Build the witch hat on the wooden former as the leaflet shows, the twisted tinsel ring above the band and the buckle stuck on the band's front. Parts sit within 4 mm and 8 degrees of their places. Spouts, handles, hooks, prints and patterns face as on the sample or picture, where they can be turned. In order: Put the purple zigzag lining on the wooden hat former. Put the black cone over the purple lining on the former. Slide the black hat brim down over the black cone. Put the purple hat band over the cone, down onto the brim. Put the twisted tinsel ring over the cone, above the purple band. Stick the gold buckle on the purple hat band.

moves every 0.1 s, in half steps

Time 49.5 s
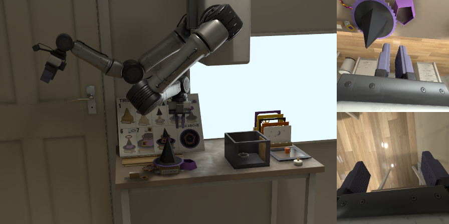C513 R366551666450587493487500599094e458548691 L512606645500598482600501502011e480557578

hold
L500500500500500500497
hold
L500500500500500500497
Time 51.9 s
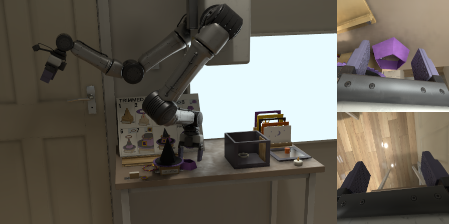C513 R366551666451587493487500599094e458548691 L522645650491598482593502464077e492570590

L499518494e511510493
L499512497500500500500
hold
hold
L500498500500500500497
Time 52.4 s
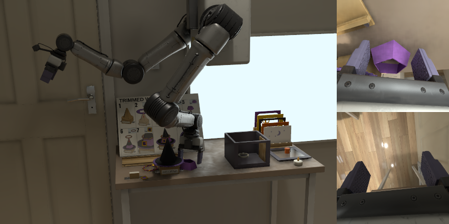C513 R366551666450587493487500599094e458549691 L521647650491598482593502464077e494571589

hold
hold
hold
hold
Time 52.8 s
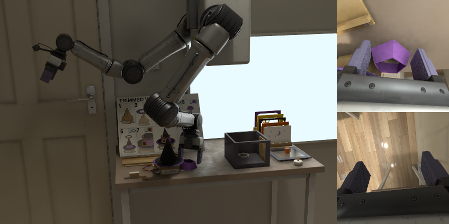C513 R366551666450587493487500599094e458549691 L521647650491598482593502464074e494571589

L500500500500500500497
hold
L500500500500500500497
hold
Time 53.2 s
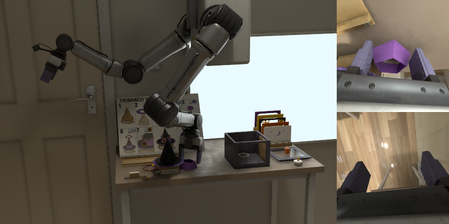C513 R366551666450587493487500599094e458549691 L521647650491598482593502464068e494571589

L500500500500500500497
hold
hold
L500502500500500500497
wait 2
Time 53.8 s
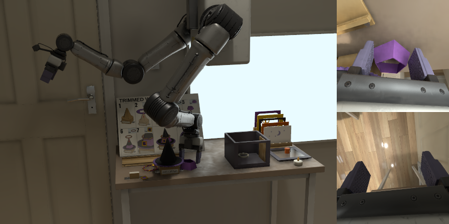C513 R366551666450587493487500599094e458548691 L521647650491598482593502464064e494571589

L500502500500500500497
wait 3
L500500500500500500497
hold
hold
L506494501
L511486505
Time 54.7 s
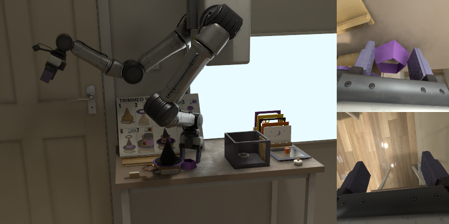C513 R366551666450587493487500599094e458549691 L522646650491598482593502464061e494571589

L521484508
L527486510
L529488511
L525488509
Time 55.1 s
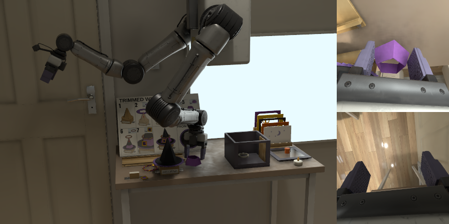C513 R366551666451587493487500599094e458548691 L527643652491598482593502464061e495572591

hold
L506498501
hold
hold
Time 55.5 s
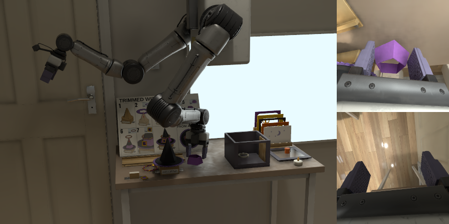C513 R366551666450587493487500599094e458548691 L529643652491598482593502464061e496573592

L499482502
L497464501
L494446499500496500500
L490436494498494499500
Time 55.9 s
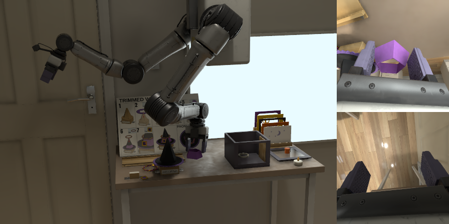C513 R366551666450587493487500599094e458549691 L528634652492598482594502465061e494571591

L483428494500492500500e471478489
L478424493500490500500e470476488
L470424491500486500500e471476482
L462428488501482498500
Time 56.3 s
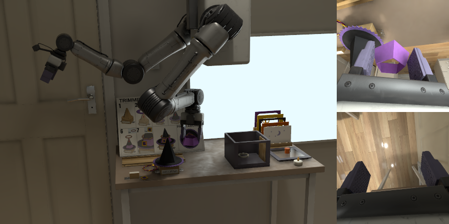C513 R366551666450587493487500599094e458549691 L523618651493598482596502473061e488567588

L451436484501476498500
L442444480501472498500e465462466
L436454479500470500500e457450466
L433462479500470500500e465456462
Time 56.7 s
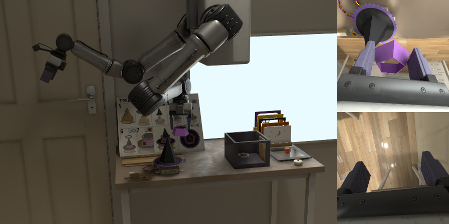C513 R366551666450587493487500599094e458548691 L510607647498598482600501493061e481559581

L434482478501470498500
L440500479501474498500
L453514485501480498500
L468518492500488500500
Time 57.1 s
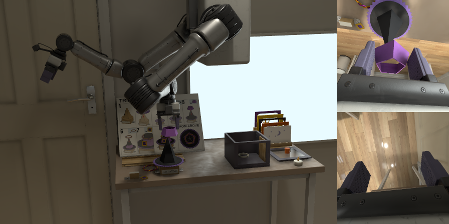C513 R366551666450587493487500599094e458548691 L499607643502598482599500511061e479555572

L484512495
hold
L500500500500500500500
hold
L502504501
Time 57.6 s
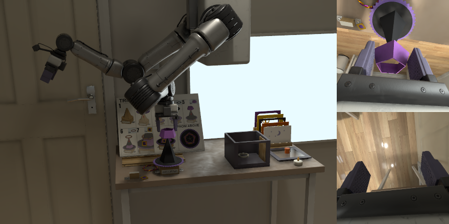C513 R366551666450587493487500599094e458548691 L498608642502598482599500512061e479555571

L502522501
L500542500500502500500
L500558500
L500564500502502501500
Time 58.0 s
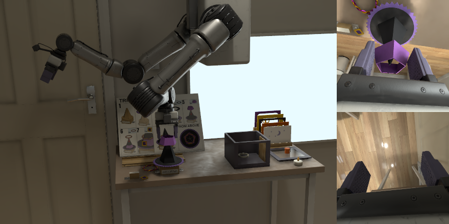C513 R366551666450587493487500599094e458548691 L498617642502598482599500511061e481558571

L502566501
L501562498
L500546500
L500532500
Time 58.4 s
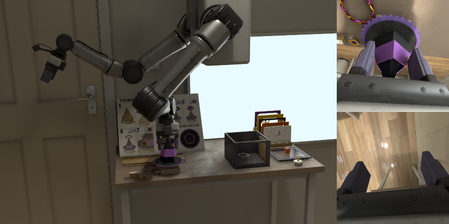C513 R366551666450587493487500599094e458548691 L498629642502598483599500511061e485562572

L500522500
L500518500501500498512
hold
L500502500500500500500
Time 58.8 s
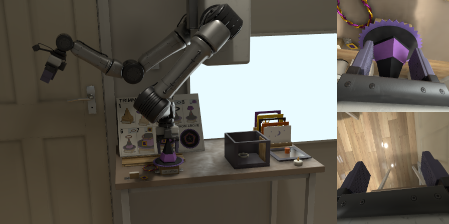C513 R366551666450587493487500599094e458548691 L498632642502599483599499511070e487563573

L500500500
hold
hold
L493482500495490497509
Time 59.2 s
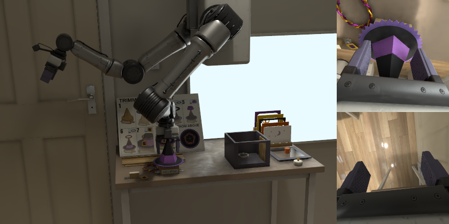C513 R366551666450587493487500599094e458548691 L498632642503598483599499511078e487563573

L487468501490478494500e487490509
L479476503486470492500
L475494503485468490500
L475506503485466490500
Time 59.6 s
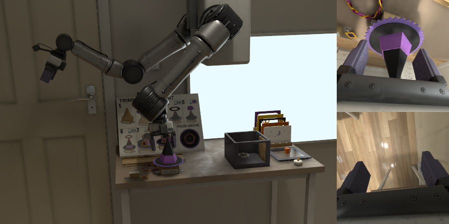C513 R366551666450587493487500599094e458548691 L493628643514596475594495533082e485562575

L473508505485466490500
L472508504485466490500
L472506504485466490500
L473506505486466489500
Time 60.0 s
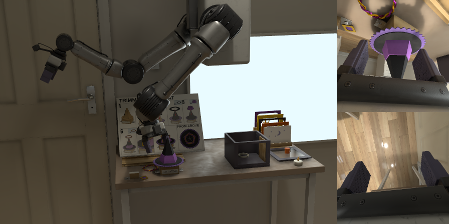C513 R366551666450587493487500599094e458548691 L487630644528591469582494556082e486564580

L473508505484466488500
L471510505483466489500
L472512506485466490500
L475516506485466490500
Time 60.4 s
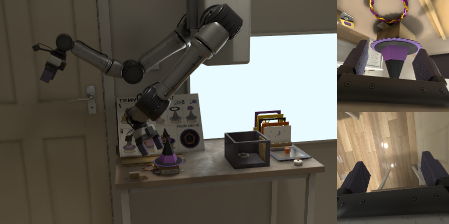C513 R366551666450587494487500599094e458548691 L481632645543584468565495576082e486565586

L479520503485466490500
L481520504488472493500
L483516504490478494500
L492510502495488497500
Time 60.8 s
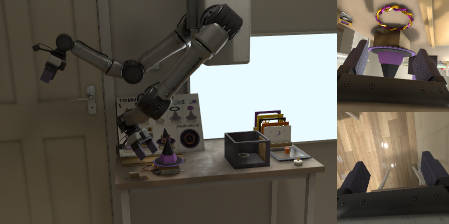C513 R366551666450587494487500599094e458548691 L478636646554579470549499587082e487566593

L499504502497496501500
hold
L500500500500500500500
L500502500
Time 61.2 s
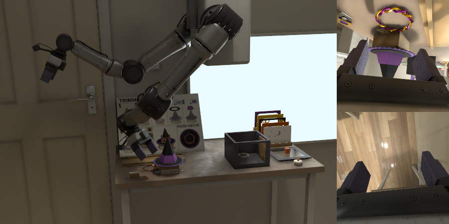C513 R366551666450587493487500599094e458548691 L478636646554579470548500588082e488566594

L504522493
L509542489
L512550489
L510544492
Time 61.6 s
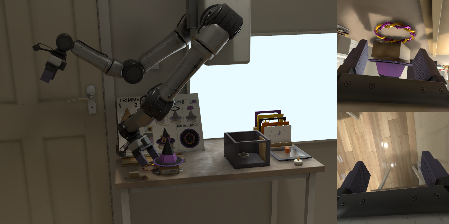C513 R366551666451587493487500599094e458548691 L479644644554578470548500588082e490568596

L509532494
L505522496
hold
hold
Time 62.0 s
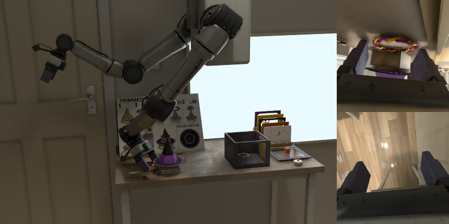C513 R366551666450587493487500599094e458548691 L480648643554579470548500588082e492569598

L500500500
L501500498500500500497
hold
hold
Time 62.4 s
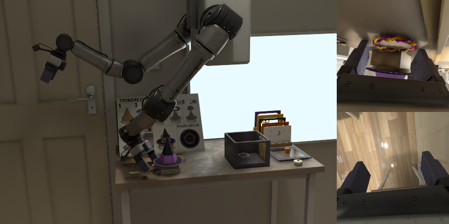C513 R366551666450587493487500599094e458548691 L480648643554579470548500588079e492569597

L500500500500500500497
hold
L500500500500500500497
hold
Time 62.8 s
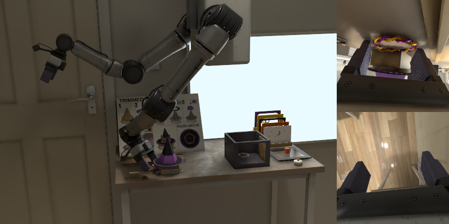C513 R366551666450587493487500599094e458548691 L480648643554579470548500588074e492569597

L500500500500500500497
hold
L500500500500500500497
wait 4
L487486506e487488501
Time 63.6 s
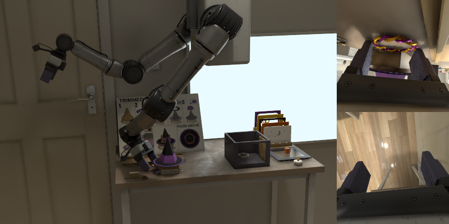C513 R366551666450587493487500599094e458548691 L480648643554579470548500587069e492569597

L476468511
L475444510
L491426504500504500500
L506412494500512500500e472476450
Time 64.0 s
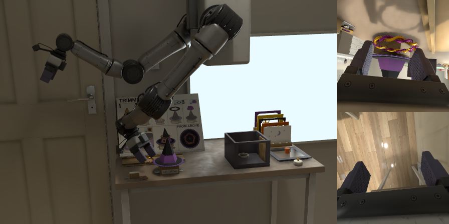C513 R366551666450587493487500599094e458549691 L477637645554579470549500587069e487566594

L519404488500522500500e457460447
L526406485500528500500e444440458
L531414481500532500500e440428472
L533432481498536499500e447432486
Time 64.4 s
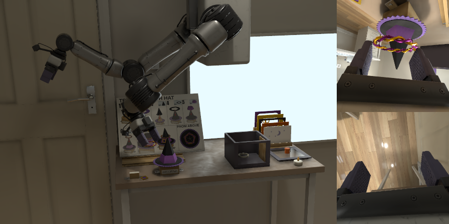C513 R366551666450587493487500599094e458548691 L482618642546580461565500576069e477554585

L533450481499536497500e459444498
L534464483499536497500e468450506
L532470482498536499500e472454511
L531472484498536499500e478462512
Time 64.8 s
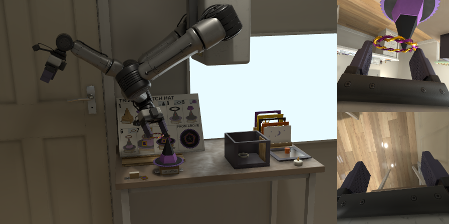C513 R366551666450587493487500599094e458548691 L488609638534579449583500556069e469543586

L531474484500536500500e480464513
L532482482500536500500e480462521
L533496481498536499500e489478521
L533512485499530497500e499498516
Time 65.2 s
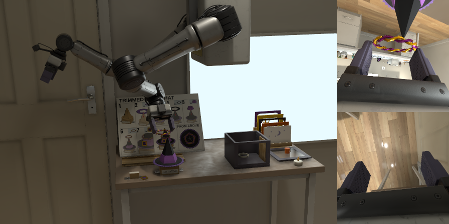C513 R366551666450587493487500599094e458549691 L495606634520579442595500532069e466537589

L529522487501522498500
L516516493500512500500
L504506498
L500500500
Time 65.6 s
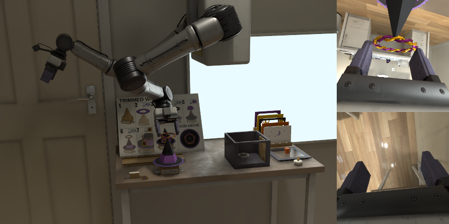C513 R366551666450587493487500599094e458548691 L499609633514579440598500522069e467538591

L500500500500500500500
L500504500
L499520497
L499540497
